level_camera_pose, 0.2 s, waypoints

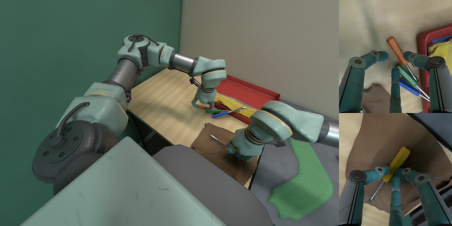R 263 451 171, 8 99 7, -60 10 -79, 9, tips 0 -21 147, 6 5 147, -6 4 147. L 174 435 415, 11 96 27, 37 -29 88, 33, tips 0 25 147, 21 -12 147, -21 -12 147. Base. Camera 481, 0 77 64, 100 0 0
R566613293508599507440510421009t500500500i500500500m500500500 L543609354511596527537471588033t500500500i500500500m500500500 B500500500

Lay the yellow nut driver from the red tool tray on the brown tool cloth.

R566615293508599507440510421000t500507497i493494495m507495496 L543609354511596527537471588034i500501500
